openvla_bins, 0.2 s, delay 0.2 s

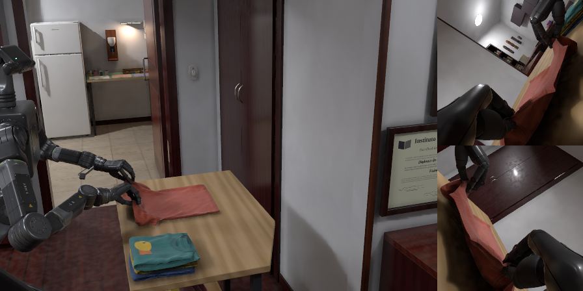R -335 229 1829, 63 61 49, 37 -78 51, 0, tips 16 41 124, 21 52 126, 4 48 126, -12 46 122, -28 48 109. L -398 162 2052, 69 68 26, -67 45 60, 0, tips 12 -44 124, 21 -52 126, 2 -52 126, -13 -47 122, -28 -49 109. Base. Camera 834, -3 -95 -30

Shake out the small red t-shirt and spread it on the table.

125 126 135 128 128 128 0 128 128 128 128 128 128 128 128 128 128 128 128 128 128 128 129 130 121 129 128 128 0 128 128 128 128 128 128 128 128 128 128 128 128 128 128 128 128 128 128
